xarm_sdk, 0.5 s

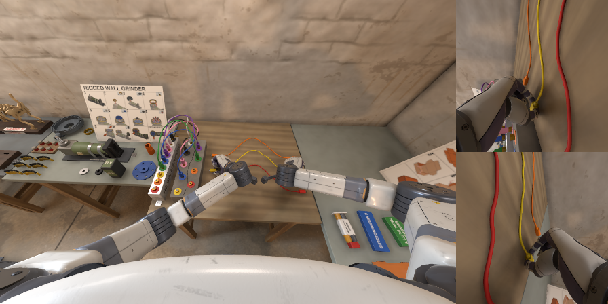R 503 -332 14, -3 -64 -77, 100 -7 3, 5, tips 15 33 124, 15 62 125, 7 43 74, -10 40 66, -21 39 60. L 520 61 13, 4 64 -76, -100 5 -1, 6, tips 14 -32 124, 15 -62 125, 6 -44 74, -10 -40 66, -21 -39 59. Base. Head 0 52. Camera 125 0 655, 62 0 -78, 0 -100 0
right.set_servo_cartesian([503.2, -332.4, 14.4, 178.1, 40.0, 84.6])
right.set_gripper_position(40)
right.move_thumb(15.2, 33.1, 124.4)
right.move_index(15.5, 62.0, 125.1)
right.move_middle(6.6, 43.2, 73.9)
right.move_ring(-9.7, 40.0, 66.3)
right.move_little(-20.9, 38.8, 59.7)
left.set_servo_cartesian([520.2, 61.5, 13.3, -179.0, 40.2, -92.2])
left.set_gripper_position(50)
left.move_thumb(14.4, -32.0, 124.0)
left.move_index(15.3, -61.7, 125.4)
left.move_middle(5.8, -43.6, 74.2)
left.move_ring(-9.9, -40.4, 66.1)
left.move_little(-21.1, -39.5, 59.3)
base.move(0.0, 0.0, 0.0)
head.move(0.0, 51.6)

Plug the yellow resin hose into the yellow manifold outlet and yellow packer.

right.set_servo_cartesian([503.3, -332.5, 14.4, 178.1, 40.0, 84.6])
right.set_gripper_position(0)
right.move_thumb(16.2, 45.5, 120.2)
right.move_index(17.4, 50.1, 120.9)
right.move_middle(6.6, 43.2, 70.9)
right.move_ring(-9.7, 40.0, 63.3)
right.move_little(-20.9, 38.8, 56.7)
left.set_servo_cartesian([520.3, 61.4, 12.7, -179.0, 40.2, -92.2])
left.set_gripper_position(3)
left.move_thumb(15.8, -42.7, 121.0)
left.move_index(17.2, -49.4, 121.6)
left.move_middle(5.8, -43.7, 71.2)
left.move_ring(-9.9, -40.4, 63.6)
left.move_little(-21.2, -39.5, 57.3)
base.move(0.0, 0.1, 0.0)
head.move(-0.1, 51.6)
